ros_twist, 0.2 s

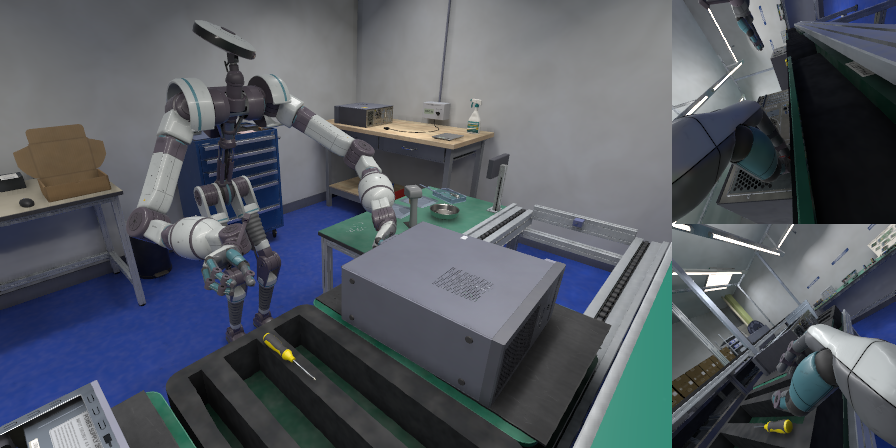R 851 -474 985, 98 -3 -18, 1 -98 20, 34, tips 22 31 153, 33 85 155, 9 85 154. L 976 39 895, 97 -12 -22, 6 96 -27, 0, tips 21 -47 153, 26 -69 155, 9 -56 78. Base. Camera 1582 -840 1496, -66 63 -41, 69 72 -1

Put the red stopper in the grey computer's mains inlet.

right_twist: {linear: {x: 0.000, y: 0.000, z: 0.000}, angular: {x: 0.00, y: 0.00, z: 0.00}}
right_gripper: {position: 0.034}
right_thumb: {thumb_x: 0.000, thumb_y: 0.000, thumb_z: 0.000}
right_index: {index_x: 0.000, index_y: 0.000, index_z: 0.000}
right_middle: {middle_x: 0.000, middle_y: 0.000, middle_z: 0.000}
left_twist: {linear: {x: 0.000, y: 0.000, z: 0.000}, angular: {x: 0.00, y: 0.00, z: 0.00}}
left_gripper: {position: 0.000}
left_thumb: {thumb_x: 0.000, thumb_y: 0.032, thumb_z: 0.001}
left_index: {index_x: -0.004, index_y: -0.029, index_z: -0.001}
left_middle: {middle_x: 0.000, middle_y: 0.003, middle_z: 0.010}
cmd_vel: {linear: {x: 0.000, y: 0.000}, angular: {z: 0.00}}
